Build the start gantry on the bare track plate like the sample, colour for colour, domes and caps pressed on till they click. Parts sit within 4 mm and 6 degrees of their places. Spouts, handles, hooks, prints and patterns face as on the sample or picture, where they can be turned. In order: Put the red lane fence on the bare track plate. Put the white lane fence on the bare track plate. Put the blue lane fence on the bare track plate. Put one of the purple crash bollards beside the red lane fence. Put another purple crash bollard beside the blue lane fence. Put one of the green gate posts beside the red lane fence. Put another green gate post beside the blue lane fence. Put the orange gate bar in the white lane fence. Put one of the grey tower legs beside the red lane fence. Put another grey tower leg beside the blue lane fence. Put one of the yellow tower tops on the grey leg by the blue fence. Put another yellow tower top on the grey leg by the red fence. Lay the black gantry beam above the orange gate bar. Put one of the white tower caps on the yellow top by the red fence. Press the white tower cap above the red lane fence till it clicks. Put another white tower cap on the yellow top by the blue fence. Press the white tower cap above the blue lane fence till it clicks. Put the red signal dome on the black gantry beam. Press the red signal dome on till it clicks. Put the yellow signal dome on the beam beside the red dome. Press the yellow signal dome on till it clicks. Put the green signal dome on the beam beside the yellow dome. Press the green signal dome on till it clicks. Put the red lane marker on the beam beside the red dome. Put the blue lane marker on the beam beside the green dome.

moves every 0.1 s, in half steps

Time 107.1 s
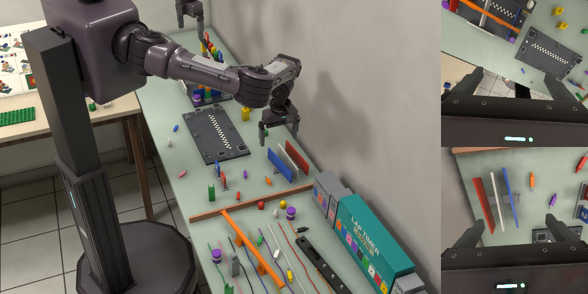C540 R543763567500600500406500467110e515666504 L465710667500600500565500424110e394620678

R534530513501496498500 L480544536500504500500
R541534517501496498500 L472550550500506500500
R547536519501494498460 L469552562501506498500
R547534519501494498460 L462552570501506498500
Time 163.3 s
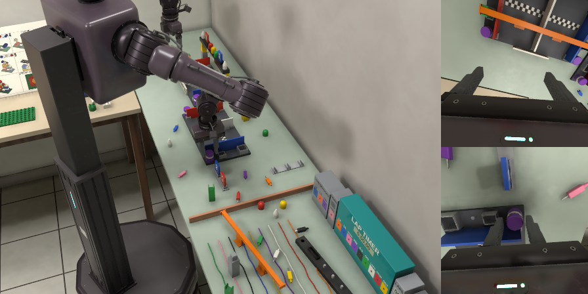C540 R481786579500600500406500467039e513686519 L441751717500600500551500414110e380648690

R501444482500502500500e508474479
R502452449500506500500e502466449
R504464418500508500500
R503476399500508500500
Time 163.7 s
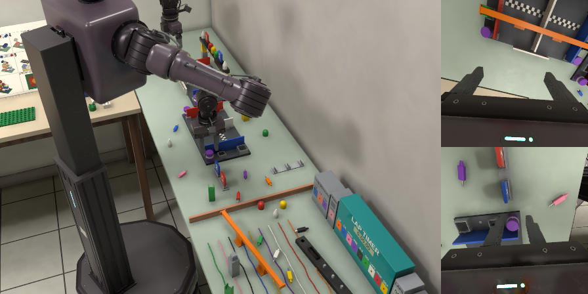C540 R482776569500600500404500471039e513678507 L441751717500600500551500414110e380648690

R502484393500508500500
R504488395500510500500
R505490400499510502500
R504492410499508502500
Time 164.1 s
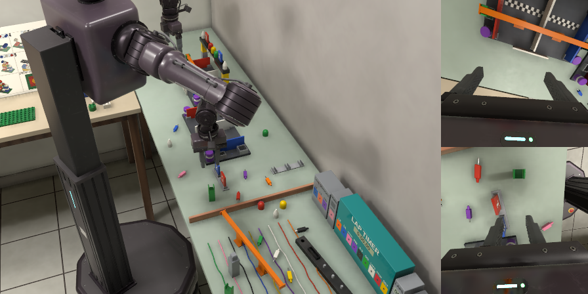C540 R483773546500600500403500478039e503665483 L441751716500600500551500414110e380648690

R503496422500506500500
R502502434500504500500
R502510449500504500500
R500518469
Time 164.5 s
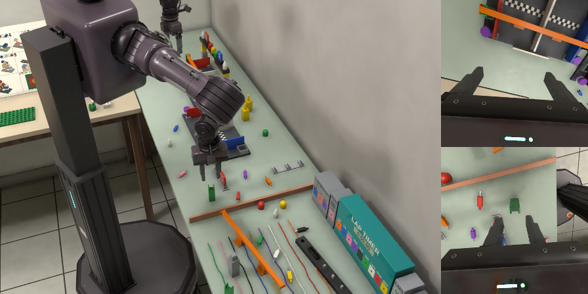C540 R484773531500600500402500481039e494655473 L441751717500600500551500414110e380648690

R498520485
R499512496
hold
hold
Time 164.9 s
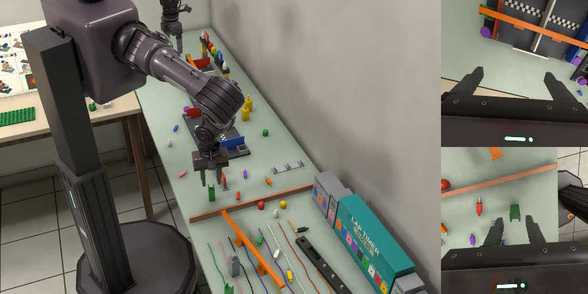C540 R484776530500600500402500482039e494655473 L441751717500600500551500414110e380648690

R496500499
R496502499500502500506
R498512501500504500500
R498522501501504498500
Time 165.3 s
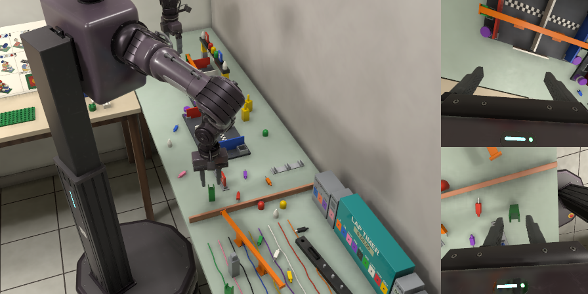C540 R484777530500600500401500483039e495656474 L441751717500600500551500414110e380648690

R498530499
R500532500
R498528501
R496520499
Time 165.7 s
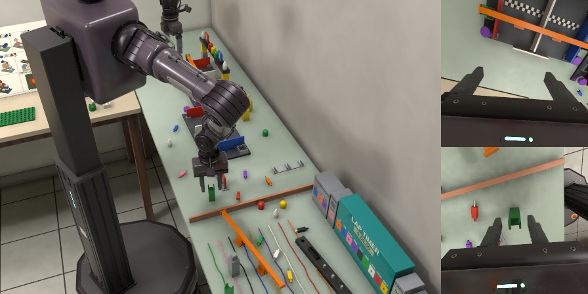C540 R484784530500600500401500484045e497661476 L441751717500600500551500414110e380648690

hold
hold
hold
R500500500500500500464
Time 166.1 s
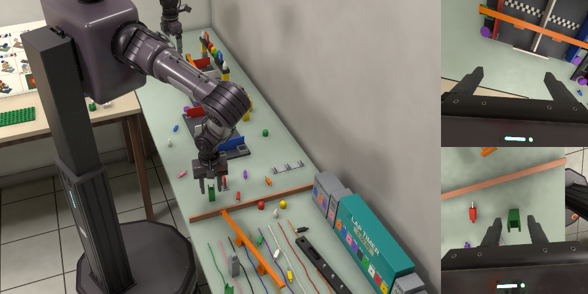C540 R484785530500600500401500484045e498661477 L441751717500600500551500414110e380648690

hold
hold
hold
hold
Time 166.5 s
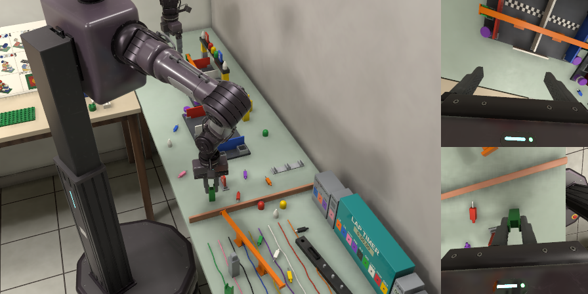C540 R484785530500600500401500484020e498661477 L441751717500600500551500414110e380648690

hold
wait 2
R498486499
R498470501
R496456507
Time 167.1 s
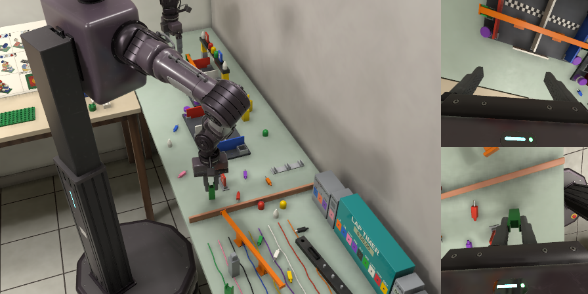C540 R484782530500600500401500484020e497659476 L441751717500600500551500414110e380648690

R495448519
R492450545500498500500
R491456572
R490466589500496500500
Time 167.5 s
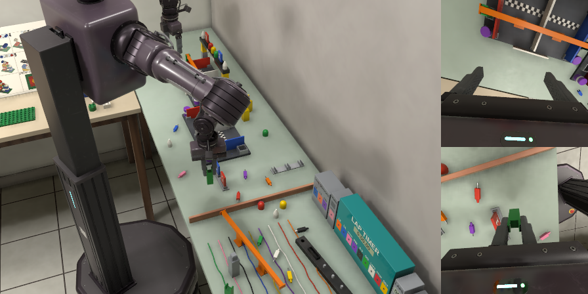C540 R482771540500600501401500483020e499661478 L441751716500600500551500414110e380648690

R488476598500496500500e564558590
R485482602500496500500
R487484602498496499500
R485488602498496499500
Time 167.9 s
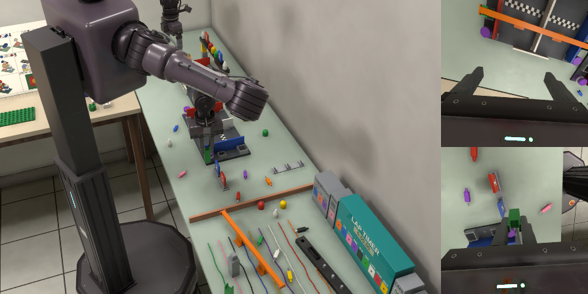C540 R480767563500600500402500480020e512673500 L441751717500600500551500414110e380648690

R484488603500496500500e537522630
R484490603502496501500e531490635
R485492602500496500500e522472639
R485492602500496500500e509464633
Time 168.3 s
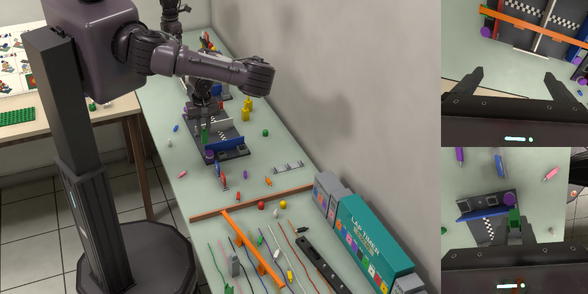C540 R477765586500600500403500477020e518673530 L441751717500600500551500414110e380648690

R485492602500496500500e495466625
R485494602502496501500e484470612
R487494600502496501500
R487496600500496500500
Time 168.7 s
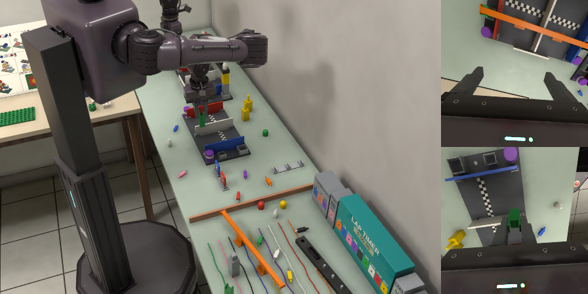C540 R474764610500600500404500474020e515667555 L441751717500600500551500414110e379648690

R485498600500494500500
R485498600
R487500600502496501500
R488504598502496501500
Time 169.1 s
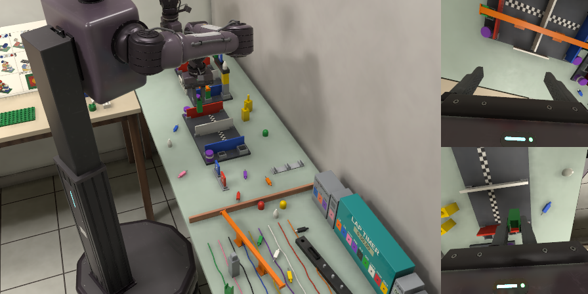C540 R471764633500600499405499470020e505669574 L441751717500600500551500414110e379648690

R487510592502496499500e439498572
R489520578502496499500e436506566
R493528562
R496538538
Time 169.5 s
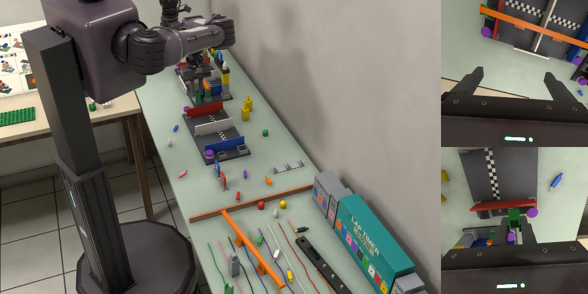C540 R468769651500600500405500468020e492670587 L441751717500600500551500414110e379648690

R499542518
R501538504
R501526498
R499512496
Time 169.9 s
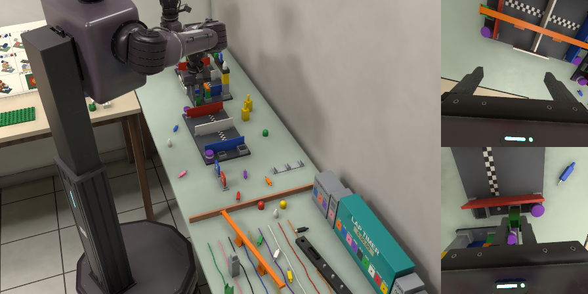C540 R468777654500600500405500468020e487675590 L441751717500600500551500414110e379648690

hold
hold
hold
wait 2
R502498494
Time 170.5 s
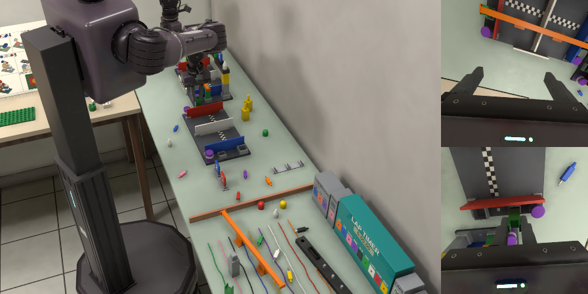C540 R468778654500600500405500468020e487675590 L441751717500600500551500414110e379648690

hold
hold
hold
R499502498500498500500
R497506497
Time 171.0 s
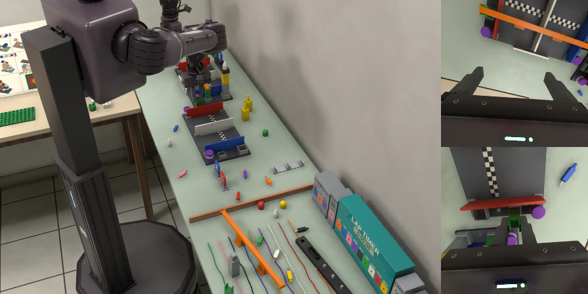C540 R468778654500600500406500467020e487676590 L441751717500600500551500414110e379648690

R497508497
R499510496
R501514496
R501516496
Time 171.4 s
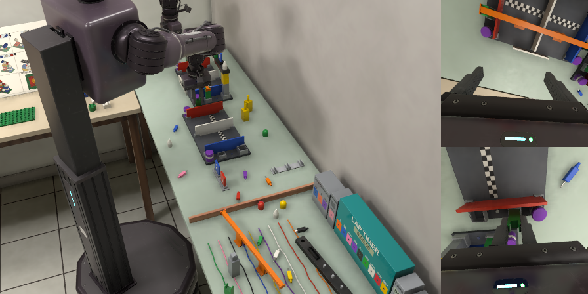C540 R468781654500600500406500467020e486677590 L441751717500600500551500414110e379648690

R499516496
R499514496
hold
hold
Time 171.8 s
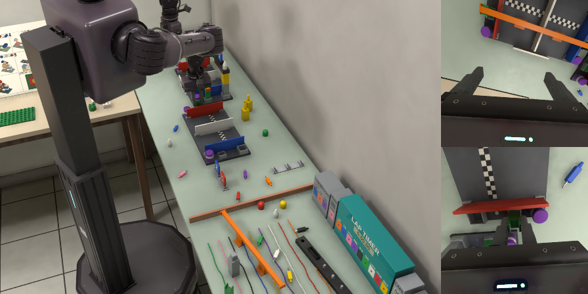C540 R468783654500600500406500467020e484678590 L441751717500600500551500414110e379648690

hold
R501502496500500500524
R501498496
hold
R501496496
hold
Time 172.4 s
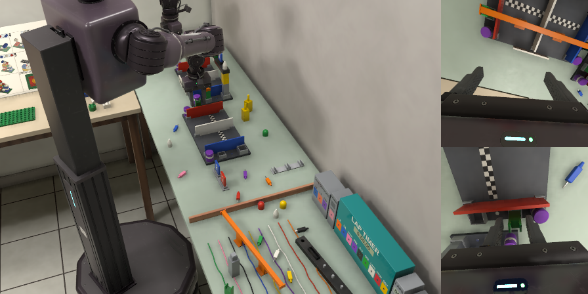C540 R468783654500600500406500467044e485678590 L441751717500600500551500414110e380648690

R499492498
R499480496
R500468492
R502460476500502500500
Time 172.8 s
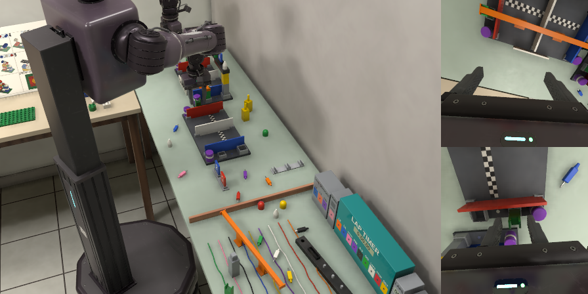C540 R468779654500600500406500467044e487676590 L441751717500600500551500414110e379648690

R504458454498506501500
R509466428498508499500
R513478406498510499500
R514484396496512499500
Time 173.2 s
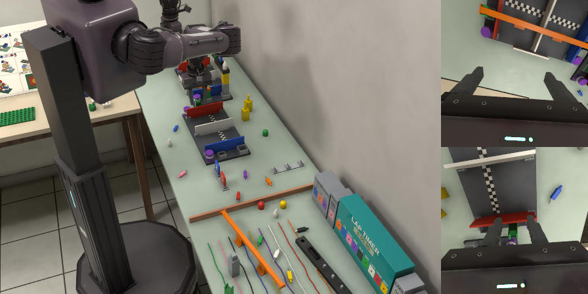C540 R470772639501600499404500473044e500673579 L441751717500600500551500414110e379648690

R513488392496512499500e551494435
R513492392496512501500e549478435
R514494390496512501500e543476435
R512496389496512501500e539486428
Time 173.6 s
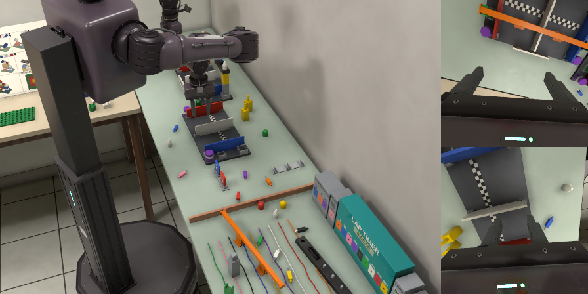C540 R474770616501600496402500482044e511670563 L441751717500600500551500414110e379648690

R514496390496512499500
R516496390496512499500
R513496392496512501500
R512498389496512501500
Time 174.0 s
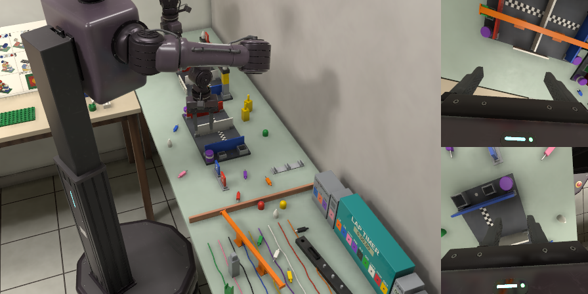C540 R477769591500600494400500492044e518669544 L441751717500600500551500414110e379648690

R513498392496512499500e513486408
R513498392496512499500
R513498392496514501500
R514498390496514501500
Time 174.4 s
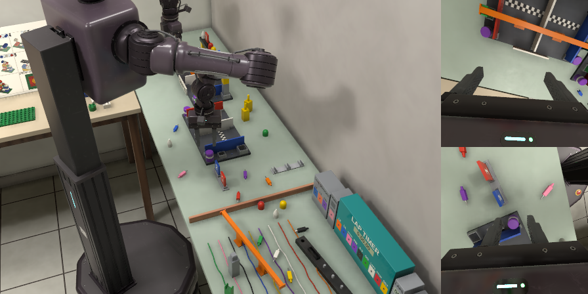C540 R480769567500600491400500502044e519666521 L441751717500600500551500414110e379648690

R513498392496512501500
R513498392496512501500
R513498392496512499500
R513498392496512499500
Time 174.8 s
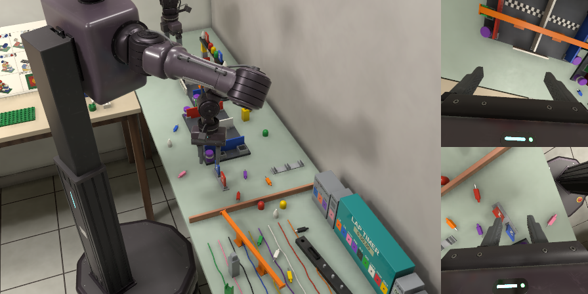C540 R483768543498599488401500511044e510662492 L441751717500600500551500414110e380648690

R511500391496512501500
R513500392496512501500
R514498390496512501500
R513498392496514499500
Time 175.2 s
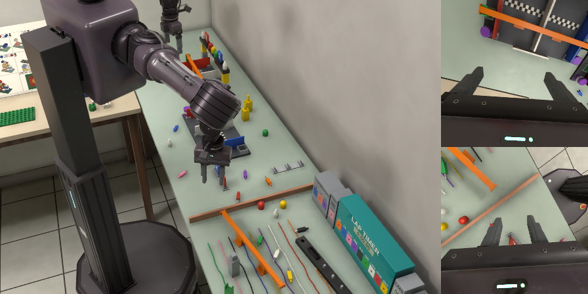C540 R487768519496599486402499520044e487656468 L441751717500600500551500414110e380648690

R511498391496514499500
R513498394498512501500
R513498394498512501500
R513500394496512501500e434476482
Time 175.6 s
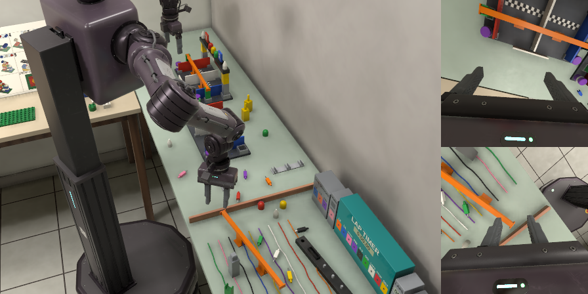C540 R490768495494599484405499530044e467648459 L441751717500600500551500414110e380648690

R511500393496512501500 Le502506501
R511500393496512501500
R513498392496512501500
R513500394498512501500
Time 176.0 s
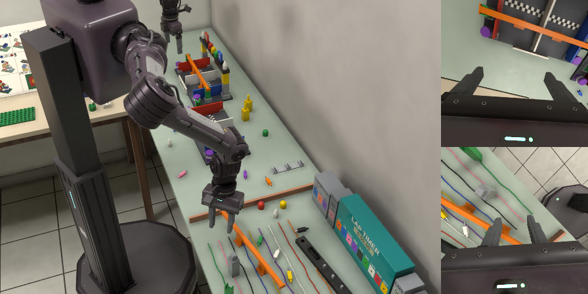C540 R493768471491598482408499539044e457644457 L441751717500600500551500414110e380649690

R512502395498512499500
R510502395496512499500e498504499
R509504399496512501500e504508499
R510506411498512501500e516514500
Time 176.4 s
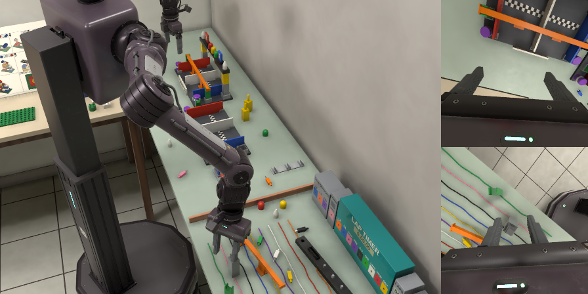C540 R496769448489597481412499548044e456644457 L441751716500600500551500414110e380649690

R509508424498510501500
R506516439498506501500
R504522455498504499500
R501524473
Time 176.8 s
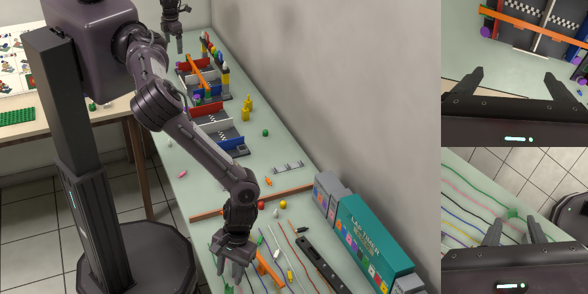C540 R498773433487597480415499553044e461647457 L441751716500600500551500414110e380649690

R498520491498502499500
R498512499
hold
hold
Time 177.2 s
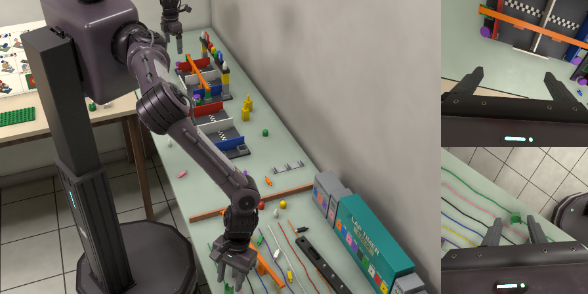C540 R498776432487597480415500553044e463649458 L441751716500600500551500414110e380649690

hold
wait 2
R495498503
R495498505
hold
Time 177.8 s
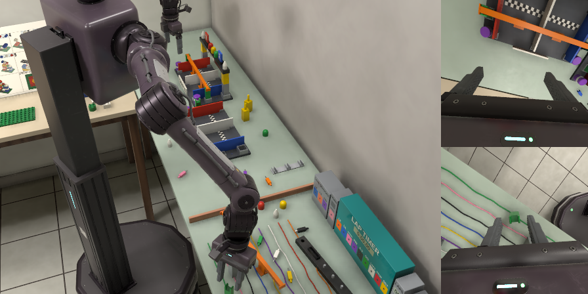C540 R497776433487597480415500553044e463649458 L441751716500600500551500414110e380649690

hold
R499512498
R497524497
R498528499
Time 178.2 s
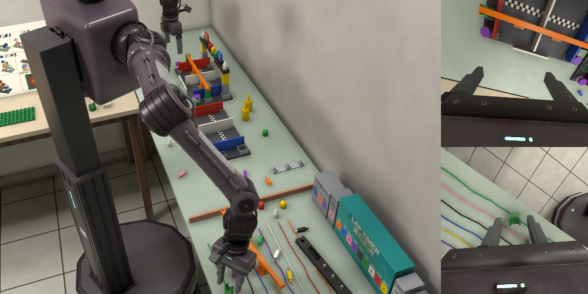C540 R497780432487597480415499553044e464650458 L441751716500600500551500414110e380649690

R498530499
R498526501
R498516499e504516499
R498508499e501510498
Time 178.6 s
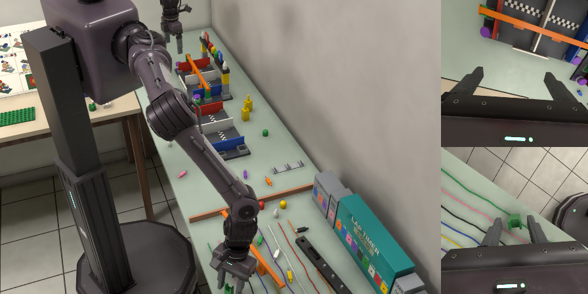C540 R498785432487597480415500553044e467654459 L441751716500600500551500414110e380649690

hold
hold
hold
R498498501500502500465
hold
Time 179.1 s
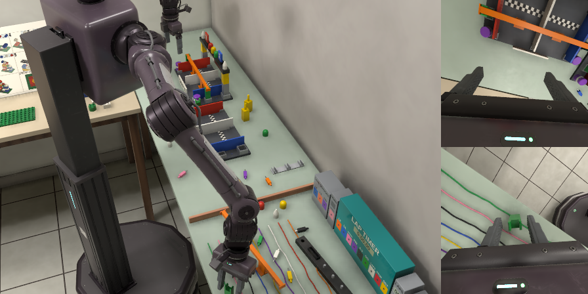C540 R497785432487597480416500554044e467655459 L441751716500600500551500414110e380649690

R498498499
hold
hold
hold
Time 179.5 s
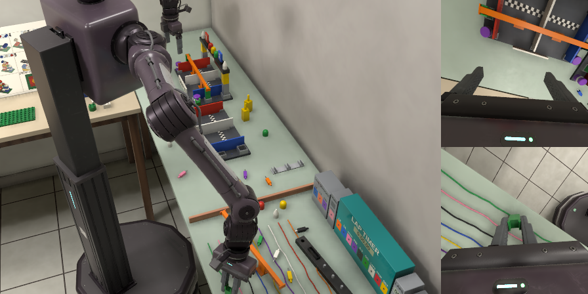C540 R498785432487597480416500554020e467655459 L441751716500600500551500414110e380649690

hold
hold
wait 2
R496486501
R496470501
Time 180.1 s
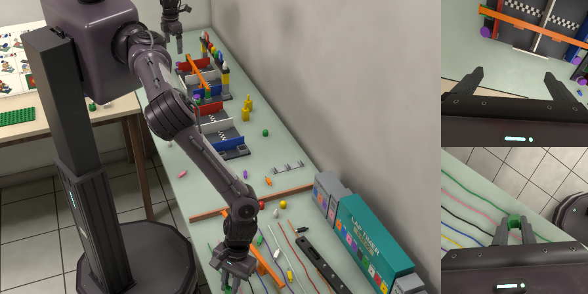C540 R497783432487597480416500554020e467654458 L441751716500600500551500414110e380649690

R498454501
R497440503
R497426512500498500500
R498420524500494500500
